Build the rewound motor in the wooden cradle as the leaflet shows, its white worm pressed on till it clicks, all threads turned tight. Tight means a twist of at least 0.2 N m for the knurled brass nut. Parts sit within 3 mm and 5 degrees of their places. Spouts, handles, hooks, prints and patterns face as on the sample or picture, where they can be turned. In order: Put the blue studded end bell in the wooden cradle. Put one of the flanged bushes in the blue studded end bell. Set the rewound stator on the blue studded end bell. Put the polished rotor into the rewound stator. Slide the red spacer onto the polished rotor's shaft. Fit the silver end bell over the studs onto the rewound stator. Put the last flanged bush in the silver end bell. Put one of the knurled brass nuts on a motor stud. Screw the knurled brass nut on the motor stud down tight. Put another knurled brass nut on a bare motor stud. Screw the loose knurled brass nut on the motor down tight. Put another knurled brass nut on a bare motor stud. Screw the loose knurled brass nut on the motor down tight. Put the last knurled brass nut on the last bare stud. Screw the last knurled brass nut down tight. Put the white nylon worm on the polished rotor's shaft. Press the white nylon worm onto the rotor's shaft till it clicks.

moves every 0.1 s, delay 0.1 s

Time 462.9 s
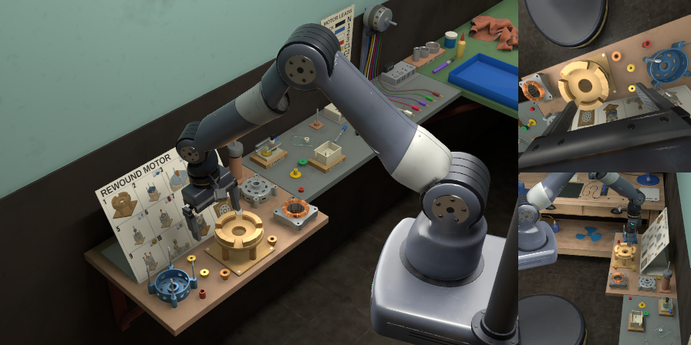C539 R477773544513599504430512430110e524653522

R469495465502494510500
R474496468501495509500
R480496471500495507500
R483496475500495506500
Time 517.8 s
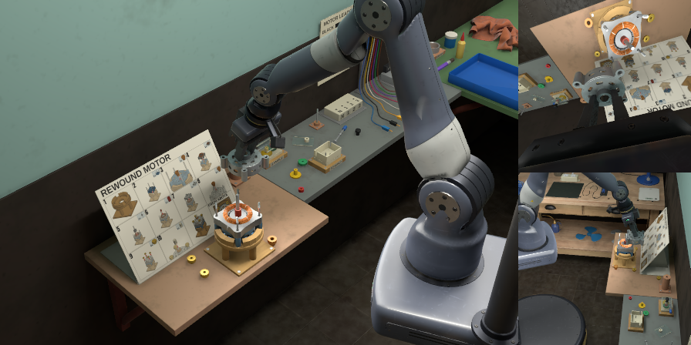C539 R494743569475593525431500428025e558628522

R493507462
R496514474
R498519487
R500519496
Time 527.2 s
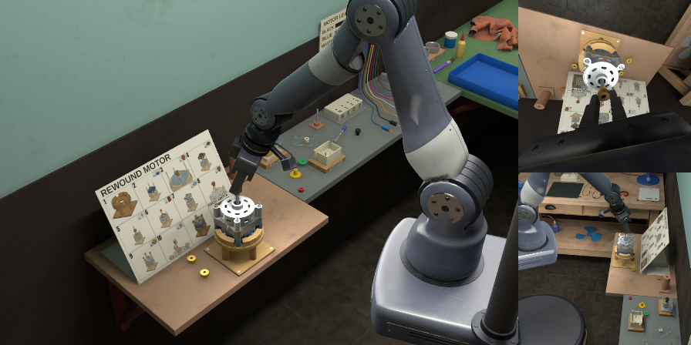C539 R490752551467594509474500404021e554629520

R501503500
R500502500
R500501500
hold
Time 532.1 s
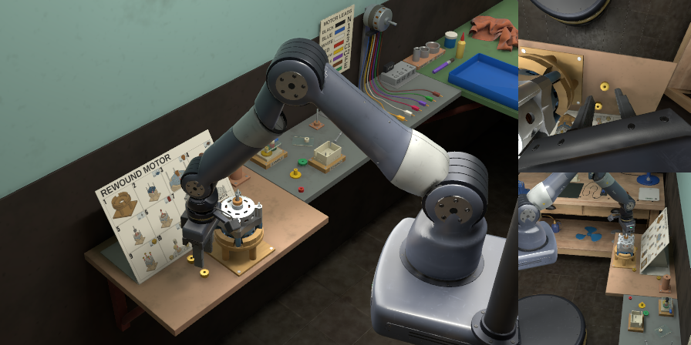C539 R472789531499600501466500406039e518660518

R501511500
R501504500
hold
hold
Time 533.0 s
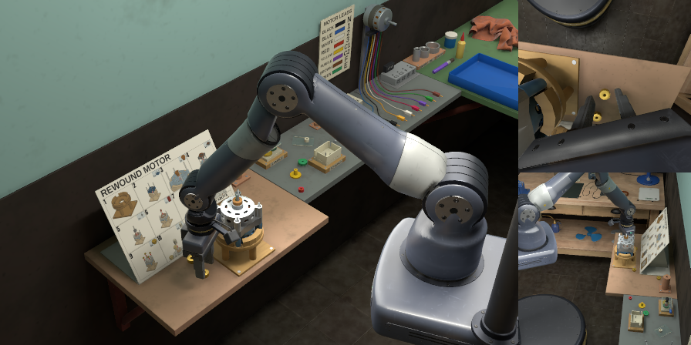C539 R472796531500600500466500406039e515666519

R501506500
hold
hold
R501499500500500500474
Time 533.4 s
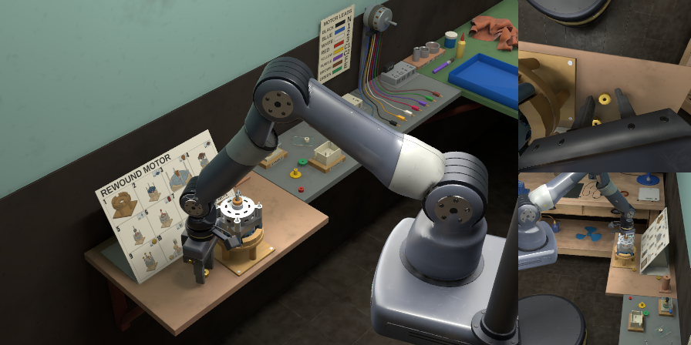C539 R472798531500600500466500406039e514667519

hold
hold
hold
hold
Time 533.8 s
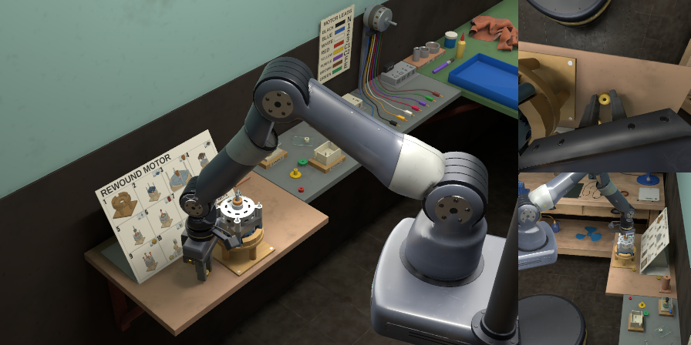C539 R472798531500600500466500406020e514667519

hold
hold
R501500500500500500490
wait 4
R501494500
R500488500
R498484499500497500500
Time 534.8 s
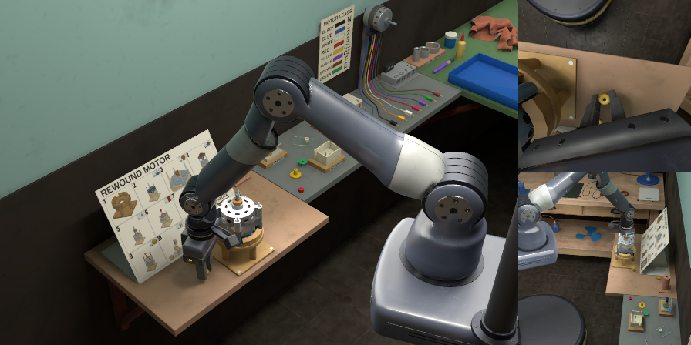C539 R472796531500600500466500406019e515666519

R497482498500493500500
R495475497500488500500
R496468497500484500500
R497464498500482501500
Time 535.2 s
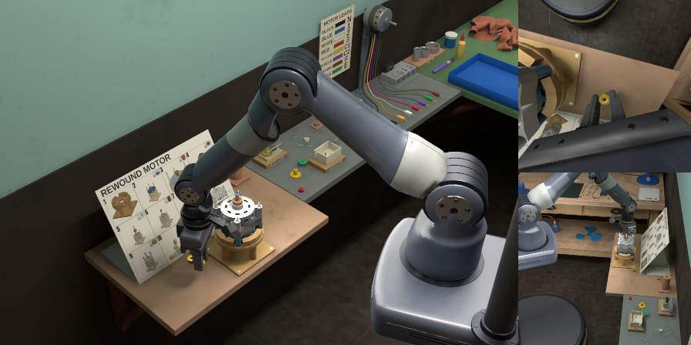C539 R470788530500600500480500402019e517662518

R499463500499481500500
R502465503499482500500
R504468507500483500500
R506472512500482500500
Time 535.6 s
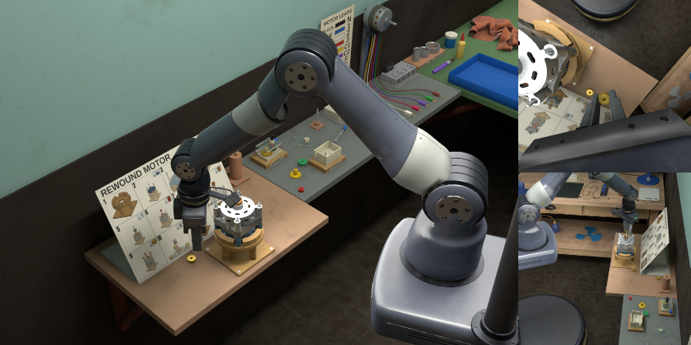C539 R470771531500600499511499401019e525650516

R508476517500481500500
R511481523500482500500
R513484527501482500500
R514488529501483500500
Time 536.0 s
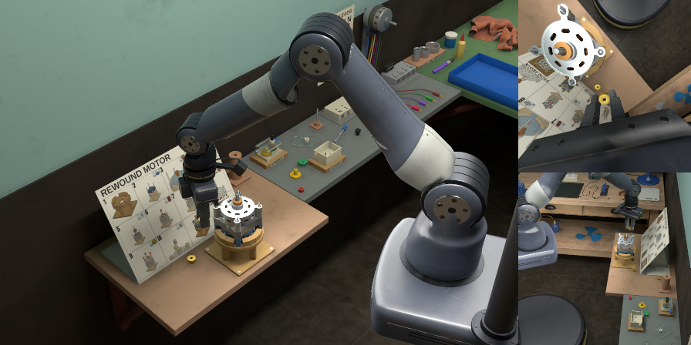C539 R474762540500600499538499407019e531645520

R514490529500483500500
R512493523500486500500
R509495516500490500500
R505497508
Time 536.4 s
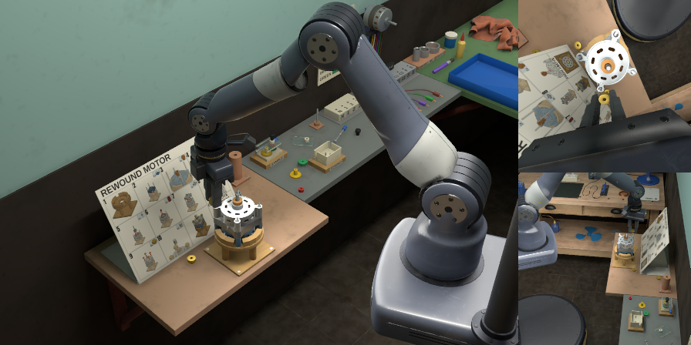C539 R478759550500600499557499418019e535643525

R502499503
R501500501501499500500
hold
hold
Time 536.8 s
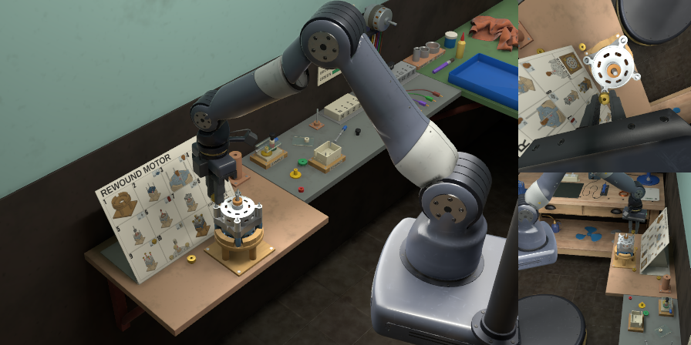C539 R479759551500600500558499419019e535643525

R500502499
R500504499
R501505499
R501505500
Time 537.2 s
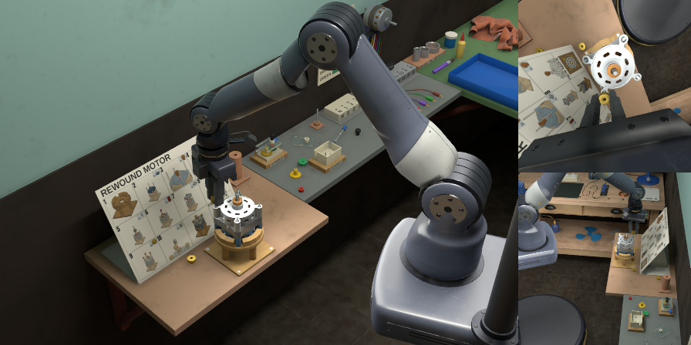C539 R479761551500600500558500419019e534644525

R501505500
R501505500
R501503500
R501501500
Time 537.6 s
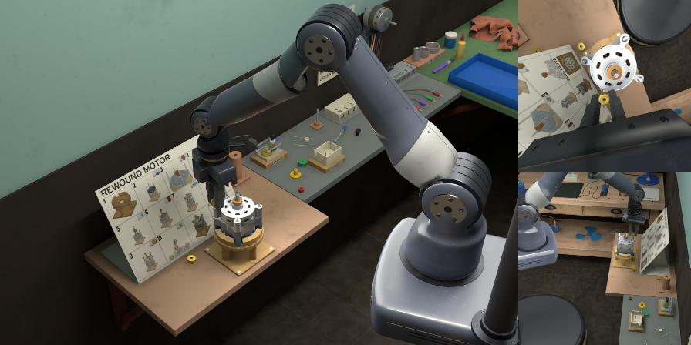C539 R479763551500600500558499418019e534645526

hold
hold
R500501500499522500500
R500501500499545500500
R500501500500553501500
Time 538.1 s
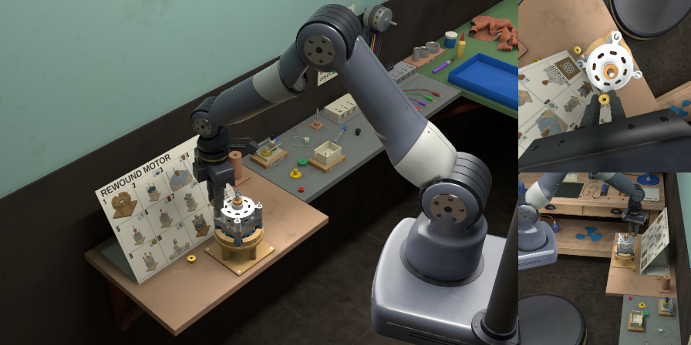C539 R479763551500600500529499404019e533645526

R500501500500553501500
R500501500499552500500
R500501500499553500500
R500501500500554501500
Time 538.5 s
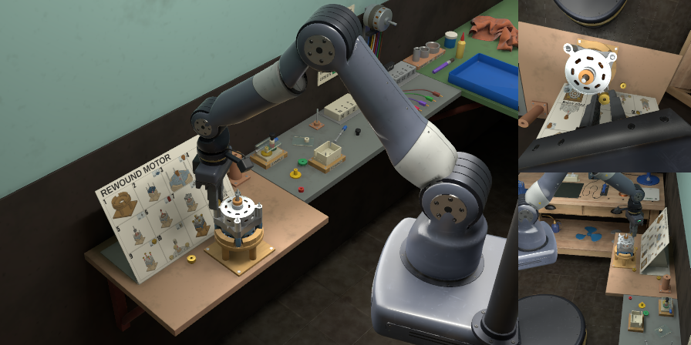C539 R479763551500600500461500408019e533645526

R500501500499553501500
R501501501499552501500
R501501501500553501500
R501501501500554501500
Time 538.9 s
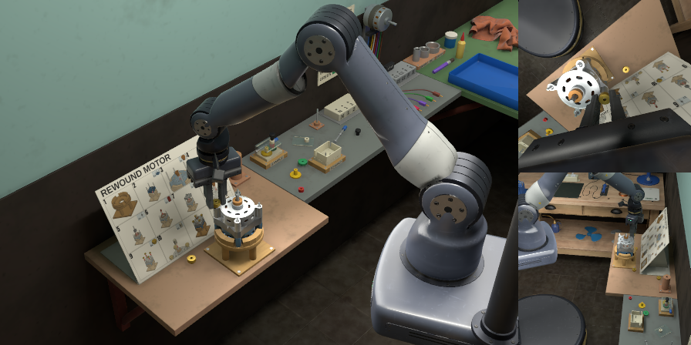C539 R479763551501600500404501473019e533645525

R501501501500553501500
R501501501500553501500
R501501501500553501500
R501501501500554501500
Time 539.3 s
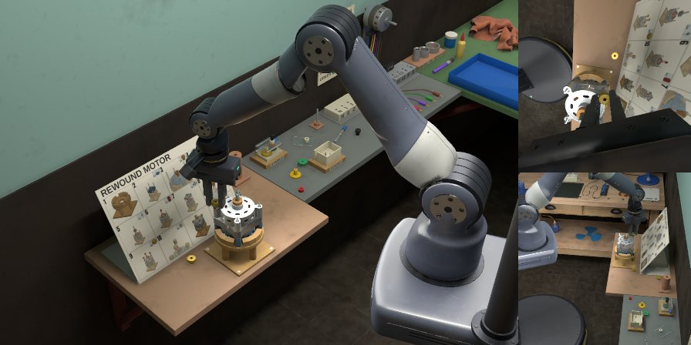C539 R479763551501600500409501541019e533645525

R501501501500553501500
R501501501500553501500
R502501501500553501500
R502501500500554501500
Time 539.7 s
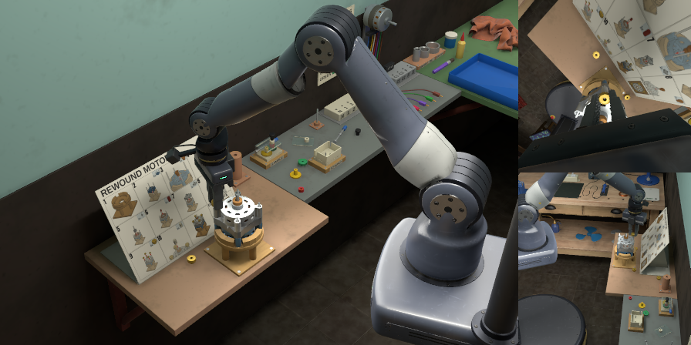C539 R479763551501600500466501594019e533645525

R502501500500549501510
R502501500500531500508
hold
hold
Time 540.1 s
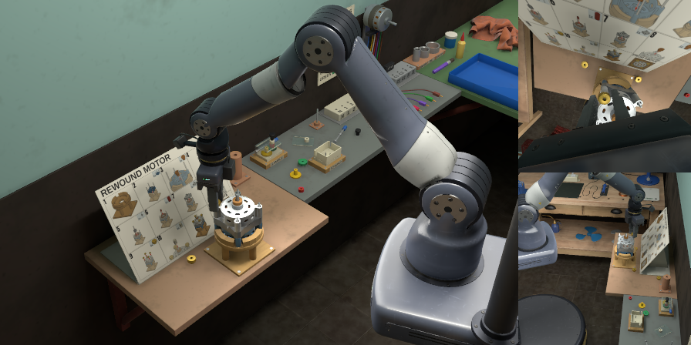C539 R479763551502600500523500597027e533646526

hold
hold
R501499500500477501500
R501499500500454501500
R500499500500446500500
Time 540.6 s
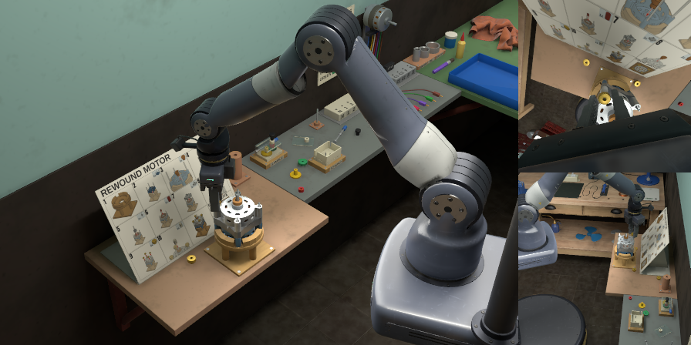C539 R479763551501600500489500599027e533645526

R500499500501445500500
R501500500501444500500
R501500500500444500500
R501499500500445500500
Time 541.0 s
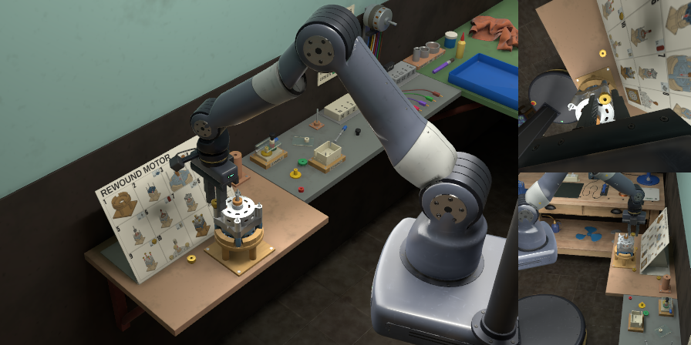C539 R479763551501600501425500566027e533645525

R501499501500445500500
R501499500500445500500
R500499500500445500500
R500499500500445500500
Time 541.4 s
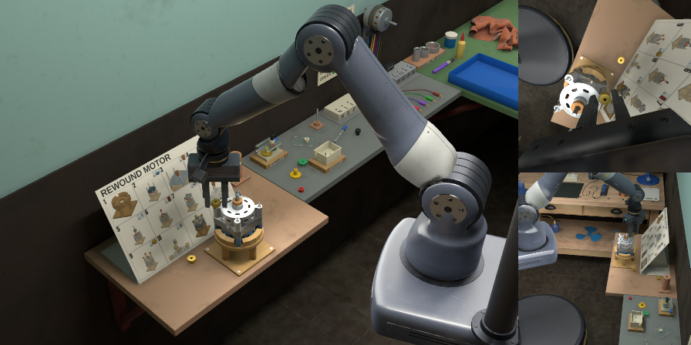C539 R479763551501600500401501489027e533645526

R501500500500445500500
R501500500500444501500
R501499500500445501500
R501499500501446500500
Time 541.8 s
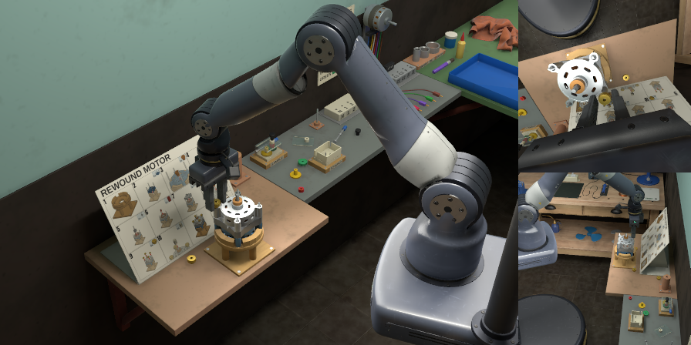C539 R479763551499600499450499413027e533645526

R501499500501444500500
R501499500500444500500
R501499500500445500500
R501500500501445500500
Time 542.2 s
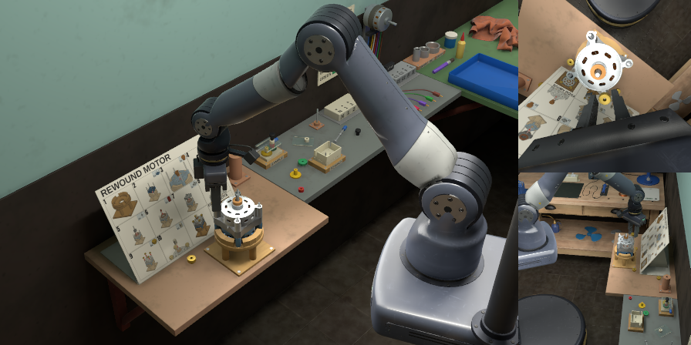C539 R479763551500600499532499405027e533645526

R501500500501446500500
R501499500500444500500
R501499500500445500500
R501500500500445500500
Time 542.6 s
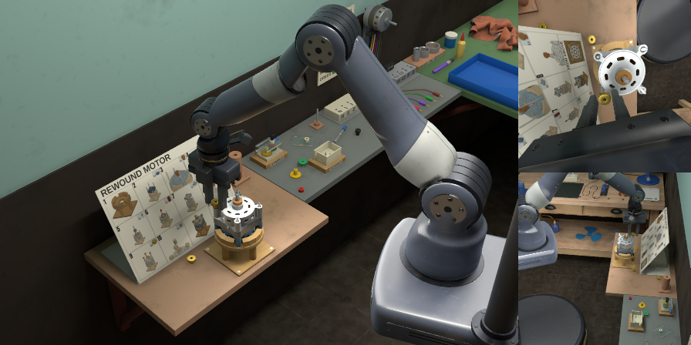C539 R479763551500600499592499460027e533645526

R501500499500446500500
R501499500500445500500
R501499500500445501500
R501499500500445501500
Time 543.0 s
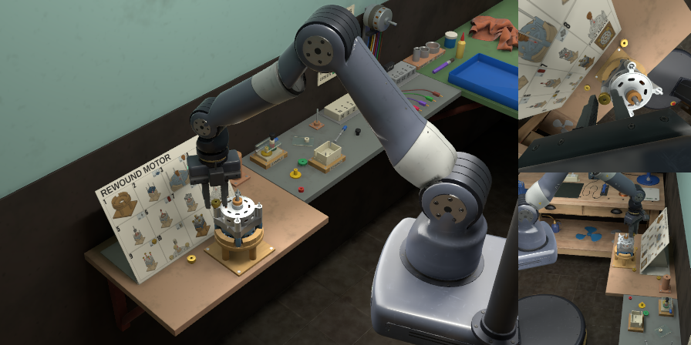C539 R479763551501600499595499532027e533646526

R501499500501449500500
R501499500501468500500
hold
hold
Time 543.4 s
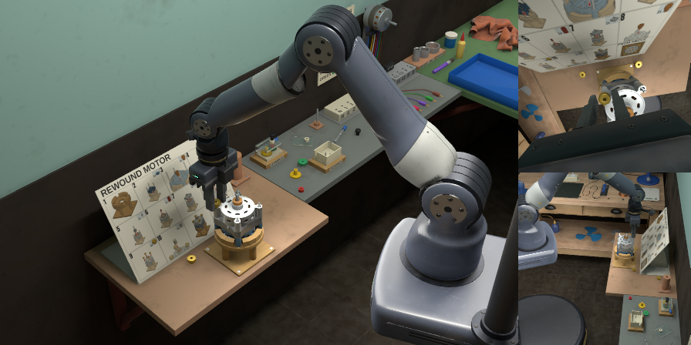C539 R479763551501600500561500580027e533645526

R501500500500500500482
hold
hold
R501499500
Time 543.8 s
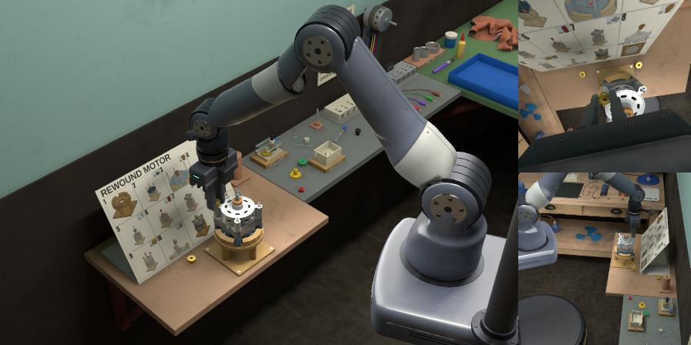C539 R479763551501600500560500580019e533646526

hold
hold
R501499500500524500500
R501499500499547500500
R501499500499554500500
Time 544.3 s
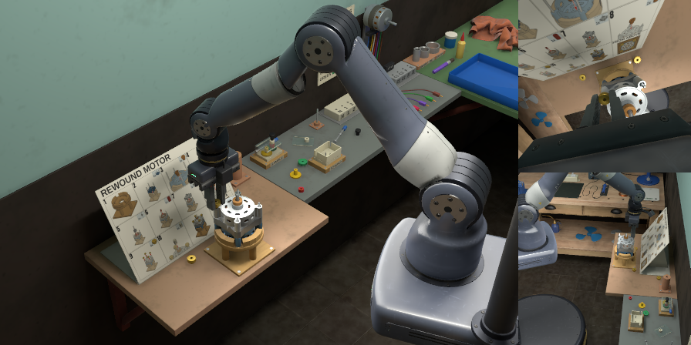C539 R479763551501600499584499554019e533646526

R501499500500555500500
R501499500500554500500
R501499500499555501500
R501499500499555501500
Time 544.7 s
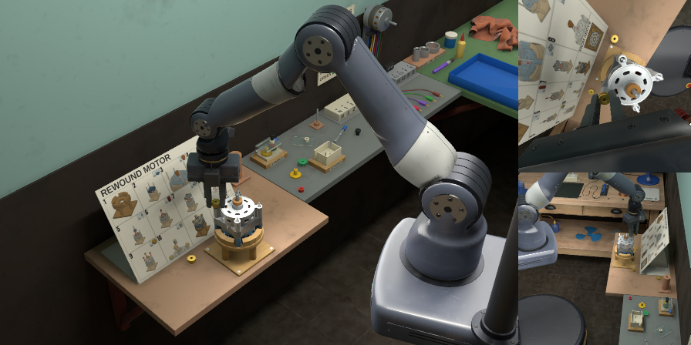C539 R479763551501600499599499485019e533646526

R501499500500555500500
R501499500500555500500
R501499500500555500500
R501499500500554500500
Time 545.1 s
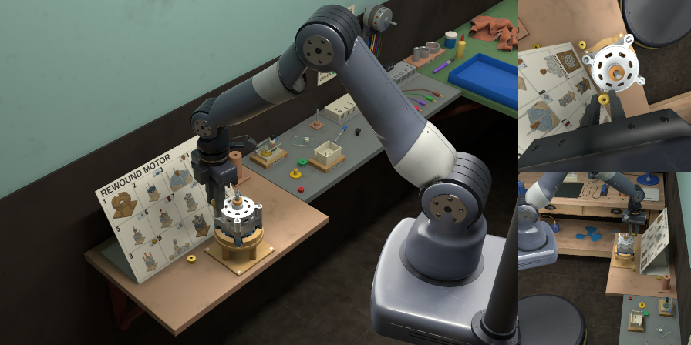C539 R479763551500600500545499411019e533645526

R501499500499554500500
R501499500499555500500
R501499500499555500500
R501499500499556500500
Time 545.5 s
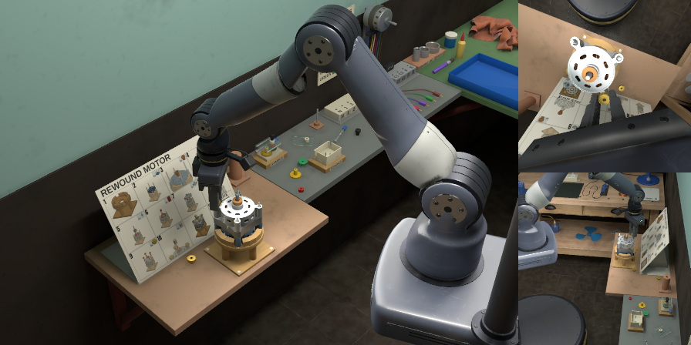C539 R479763551500600500464500407019e533645526

R501499500499555501500
R501499500499555501500
R501499500499554501500
R501499500499556501500
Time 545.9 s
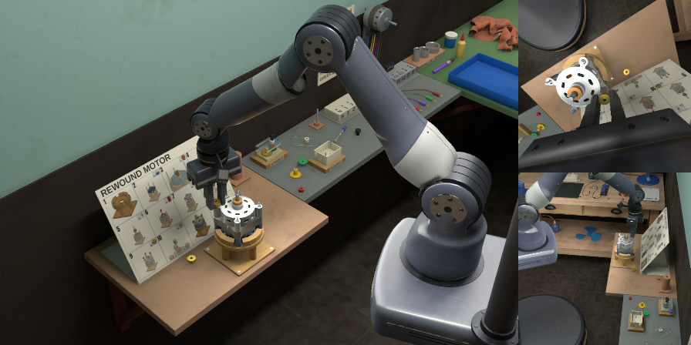C539 R479764551501600500407501464019e533645526

R501499500499555501500
R501499500500555501500
R501499500500555501500
R501499500500556501500
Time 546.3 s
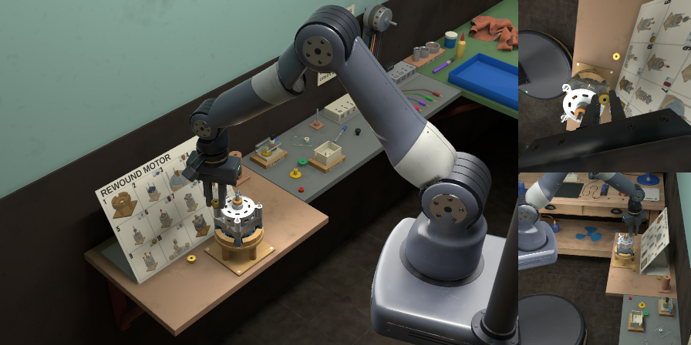C539 R479764551501600500411501545019e533646526

R501499500500554501500
R501499500500554501500
R501499500500555501500
R501499500500556501500
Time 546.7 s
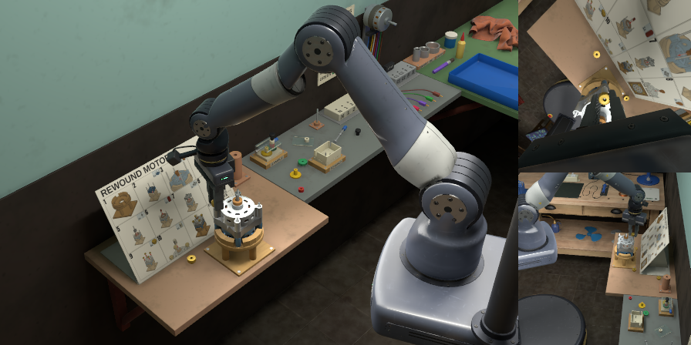C539 R479764551501600500474500597019e533646526

R501499500500551501510
R501499500500531501508
R501499500500511501500
R501499500500502500500
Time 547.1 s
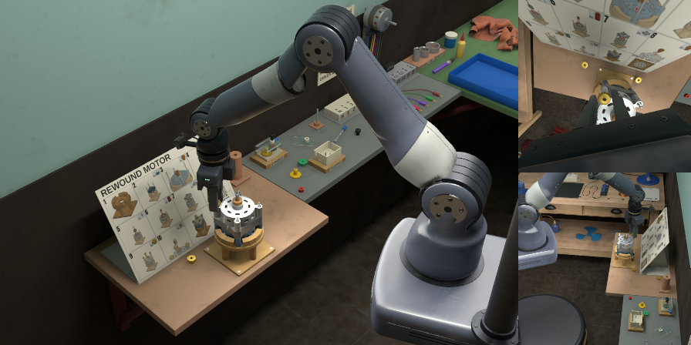C539 R479763551501600500522500597027e533646526

hold
hold
hold
R501500500500476500500
R501499500500453500500
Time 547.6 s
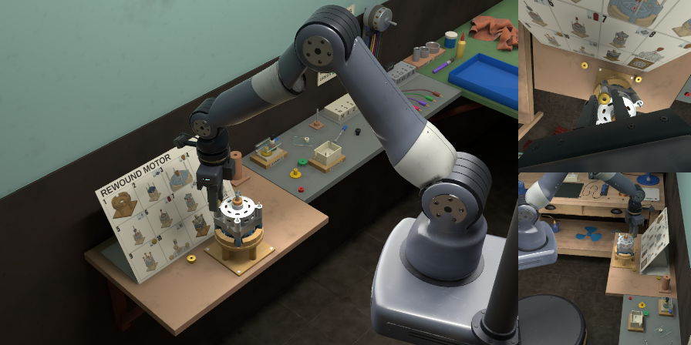C539 R479763551501600500522500597027e533646526

R500499500500446501500
R500499500500446501500
R501499500501445500500
R501499500501445500500
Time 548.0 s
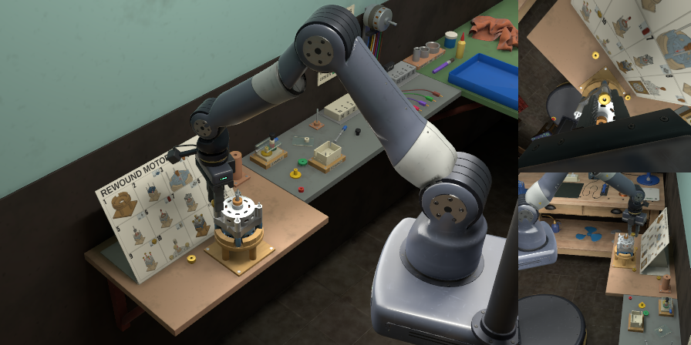C539 R479763551501600500440500580027e533645526

R501500500500445500500
R501500500500445500500
R501499500500445500500
R501499500500445500500
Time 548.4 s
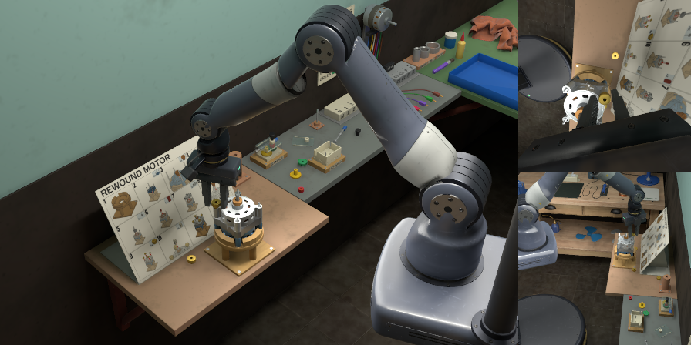C539 R479764551500600500400500509027e533645526

R500499500500445500500
R500499500500446500500
R501499500500445500500
R501499500500444500500
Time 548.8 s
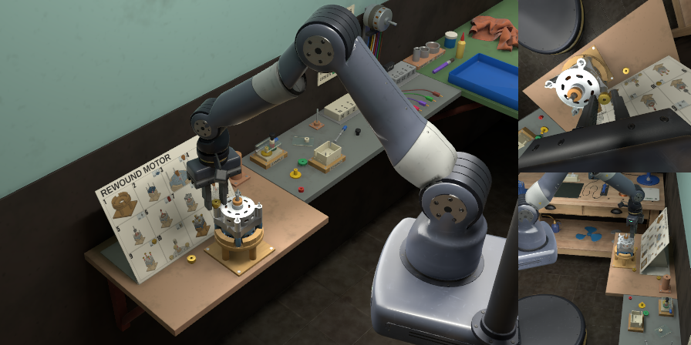C539 R479763551500600500426500433027e533645526

R501499500500445501500
R501500500500446501500
R501500500501445500500
R501499500501445500500
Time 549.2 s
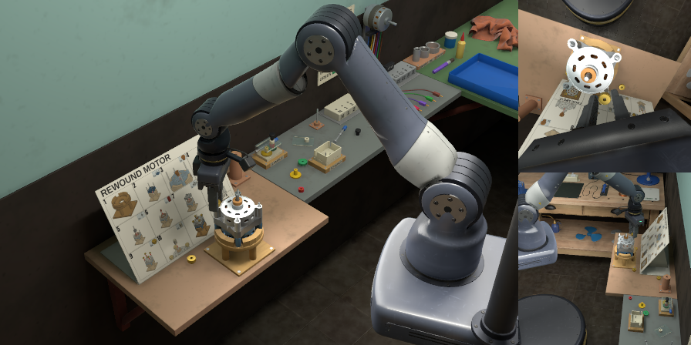C539 R479763551500600499491499400027e533645526

R501499499500444500500
R501499500500445500500
R501499500501445500500
R501499500501444500500
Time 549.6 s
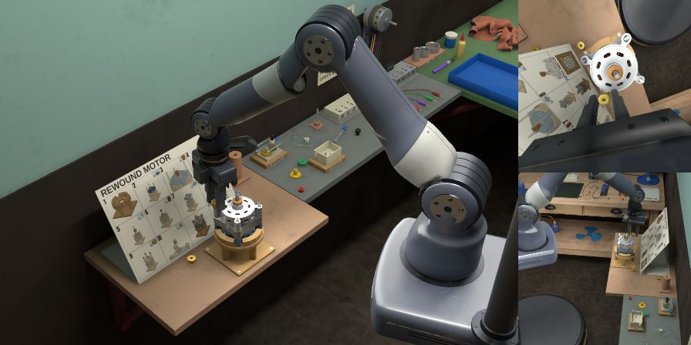C539 R479763551500600499575499434027e533645526

R501500500500445500500
R501500500500445500500
R501499500500445500500
R501499500500445500500
